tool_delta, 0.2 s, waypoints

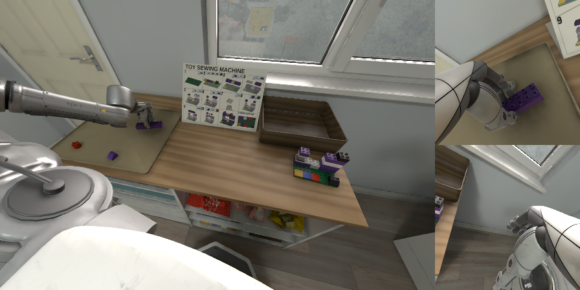R 596 286 106, 0 100 0, 63 0 78, 104, tips 9 -10 133, 25 112 135, 7 113 135, -11 113 131. L -350 478 579, 0 100 0, 16 0 -99, 26, tips 15 -28 134, 26 -70 135, 7 -70 135, -11 -44 66. Base. Head 24 48. Camera 535, 0 74 67, 100 0 0

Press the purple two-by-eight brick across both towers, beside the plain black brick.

R500501500500500500500 L552521490500500504485t504467487i497517494m499516493r500499498
